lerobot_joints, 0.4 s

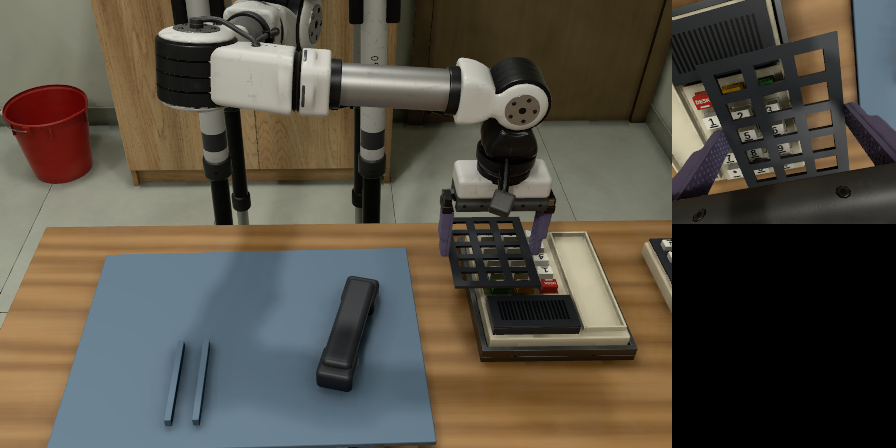R joints 20 105 -89 108 -75 86 88, 625 275 91, 0 0 -100, -1 -100 0, 108. Torso joints 573. Base. Camera 1336 58 725, -77 2 -64, 2 100 0
{"j1.pos": 19.6, "j2.pos": 105.3, "j3.pos": -89.0, "j4.pos": 108.0, "j5.pos": -75.1, "j6.pos": 86.4, "j7.pos": 88.5, "grip.pos": 98, "t1.pos": 572.7, "forward.pos": 0.0, "left.pos": 0.0, "turn_left.pos": 0.0}

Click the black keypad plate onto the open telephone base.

{"j1.pos": 12.4, "j2.pos": 104.0, "j3.pos": -90.5, "j4.pos": 105.7, "j5.pos": -76.7, "j6.pos": 85.5, "j7.pos": 93.4, "grip.pos": 91, "t1.pos": 572.1, "forward.pos": -0.2, "left.pos": 0.1, "turn_left.pos": 0.0}
